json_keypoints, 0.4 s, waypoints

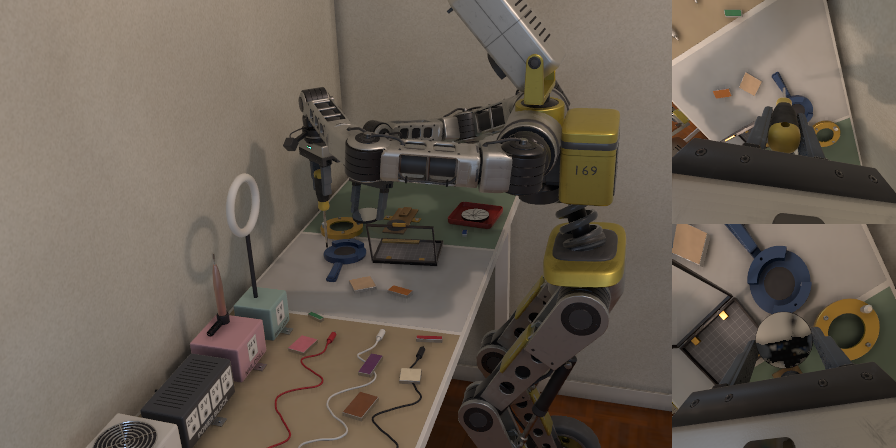R 486 -117 90, 11 25 -96, 93 -35 1, 74. L 528 75 236, 0 0 -100, 78 -63 0, 33. Base. Camera -141 1696 949, 33 -84 -42, -94 -33 -8
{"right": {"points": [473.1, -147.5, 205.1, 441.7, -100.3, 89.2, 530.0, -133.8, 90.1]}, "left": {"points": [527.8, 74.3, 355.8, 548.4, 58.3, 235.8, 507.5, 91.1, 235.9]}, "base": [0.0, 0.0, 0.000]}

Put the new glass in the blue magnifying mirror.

{"right": {"points": [523.7, -73.0, 182.9, 479.3, -46.5, 65.9, 567.8, -43.8, 66.4]}, "left": {"points": [528.0, 74.3, 356.0, 535.9, 68.4, 236.0, 520.3, 80.9, 236.0]}, "base": [-0.3, 0.0, 0.000]}
